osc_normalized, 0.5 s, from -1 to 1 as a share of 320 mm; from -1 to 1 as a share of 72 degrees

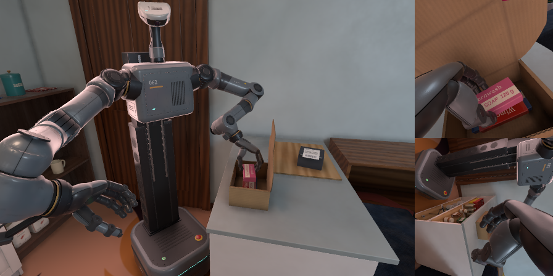R 576 -376 244, 35 56 -75, -85 53 0, 45, tips 17 16 123, 26 78 124, 6 78 124, -15 78 121. L 450 193 118, 14 -11 -98, -71 -71 -2, 45, tips 17 -15 124, 26 -75 125, 6 -76 125, -15 -76 121. Base. Camera 1007 -453 597, -74 56 -37, 61 79 -1

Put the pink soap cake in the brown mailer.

[0.000, 0.000, 0.000, 0.000, 0.000, 0.000, 0.05, 0.000, 0.000, 0.000, 0.000, 0.000, 0.000, 0.000, 0.000, 0.000, 0.000, 0.000, 0.000, 0.014, 0.026, -0.114, 0.001, 0.002, -0.063, 0.38, -0.007, 0.001, -0.002, 0.000, 0.000, 0.000, 0.000, 0.000, 0.000, 0.000, 0.000, 0.000, 0.000, 0.000, 0.000]
